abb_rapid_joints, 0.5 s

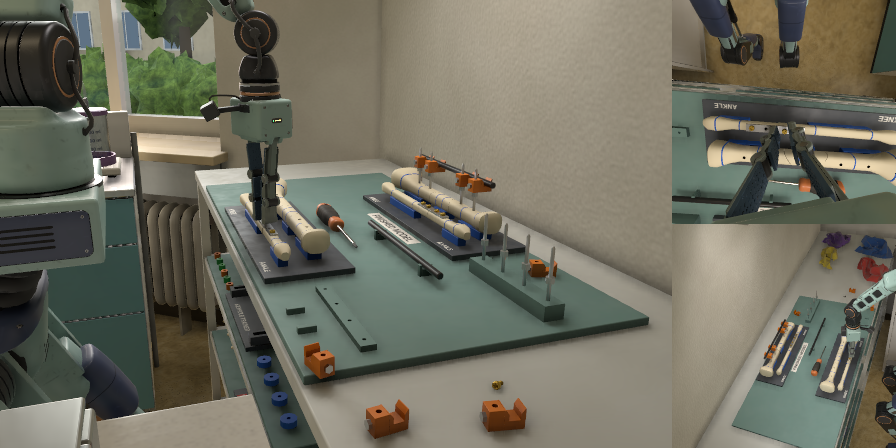R joints -70 29 -56 134 42 36 144, 347 120 82, 0 0 -100, -31 95 0, 17. Torso joints 348. Base. Camera 130 -842 357, 32 90 -29, 94 -34 0
MoveAbsJ [-69.7,28.8,-55.5,133.9,42.0,36.4,143.8], vmax, fine, tool0;
g_MoveTo 16.5;
Set_torso [347.7];
Set_base [0.0,0.0,0.0];

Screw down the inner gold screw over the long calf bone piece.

MoveAbsJ [-60.7,24.1,-44.5,134.0,32.3,32.4,108.7], vmax, fine, tool0;
Set_base [-0.1,0.1,0.0];
